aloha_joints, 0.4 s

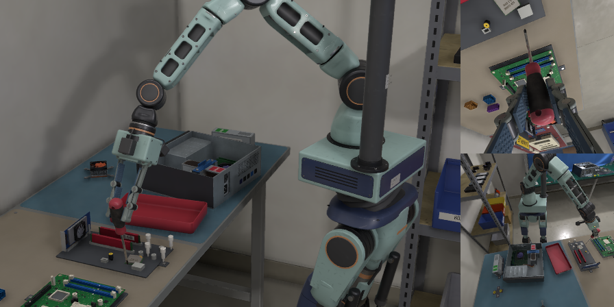R joints -32 44 25 96 17 23 -67, 339 549 182, -8 51 -85, -99 -17 0, 30. Torso joints 436. Base. Camera -775 1574 945, 56 -73 -38, -79 -61 0
[-0.564, 0.775, 0.442, 1.683, 0.300, 0.393, -1.161, 0.22, 0.436, 0.000, 0.000, 0.000]

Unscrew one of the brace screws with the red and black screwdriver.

[-0.093, 1.047, 0.898, 1.845, 0.339, 0.121, -1.556, 0.15, 0.436, 0.000, 0.000, 0.000]
